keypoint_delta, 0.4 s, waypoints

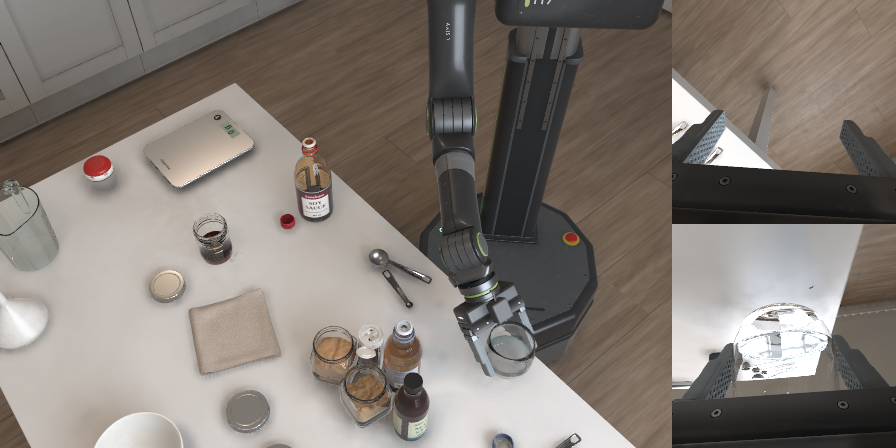R 252 1131 618, 38 71 -60, 84 0 54, 87. L 565 973 568, 0 100 0, 99 0 -13, 110. Camera 1168, -4 77 63, 100 5 0

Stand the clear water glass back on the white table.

R501500500480500487519500512 L500500500500500500500500500
